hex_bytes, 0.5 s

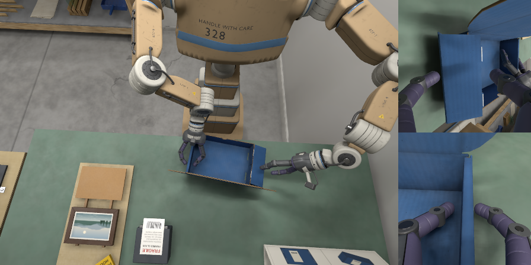R -34 796 113, -16 59 -79, -98 0 20, 25, tips 0 -21 146, 0 20 147. L 264 710 72, -71 70 -12, -71 -69 15, 65, tips 0 41 146, 0 -41 147. Base. Camera 824, 0 96 29, 100 -1 0

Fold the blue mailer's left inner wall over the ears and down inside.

800800800800800800F1B80086C80080078F80178D7239CA60A7C67617B6800800800800800800800800800
